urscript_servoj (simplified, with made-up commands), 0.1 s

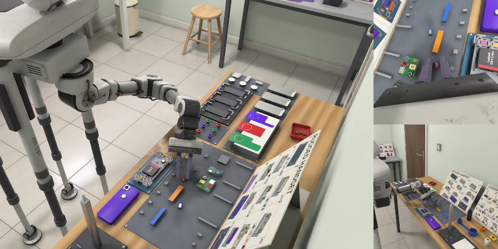R joints -75 68 81 126 83 70 29, 662 -56 30, 20 -67 -71, -96 -27 -1, 21. Torso joints 487. Base. Camera 918 -726 870, -26 71 -65, 93 37 3
servoj([-1.3168, 1.1822, 1.4068, 2.1962, 1.4521, 1.2264, 0.4976])
rq_move(207)
set_torso([0.487])
set_base([0.000, 0.000, 0.0000])

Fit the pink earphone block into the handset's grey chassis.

servoj([-1.3230, 1.1760, 1.4087, 2.1994, 1.4558, 1.2191, 0.4877])
